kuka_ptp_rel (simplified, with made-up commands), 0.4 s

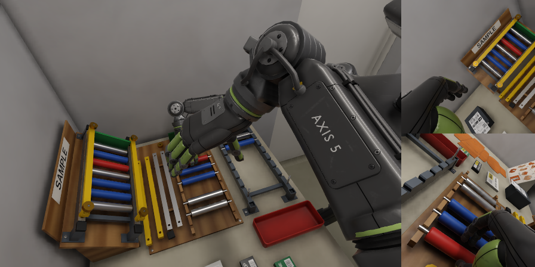R joints 55 32 -43 48 93 -96 -100, 522 -259 39, -2 9 -100, -27 96 9, 29, tips 15 25 124, 24 68 125, 6 69 125, -10 40 66, -22 39 59. L joints 124 32 -82 101 89 -97 69, 456 90 459, 0 0 -100, -100 0 0, 96, tips 15 12 123, 21 -106 124, 4 -106 125, -13 -107 122, -28 -104 102. Torso joints 464. Base. Camera 456 355 782, 2 -72 -70, -100 3 -6

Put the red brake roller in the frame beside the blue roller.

R: PTP_REL {A1 -0.45, A2 -0.53, A3 -0.08, A4 -1.05, A5 -0.36, A6 0.63, A7 -1.00}
R: GRIP(29.2)
R: SET_middle({middle_x 1.0, middle_y -0.1, middle_z 0.7})
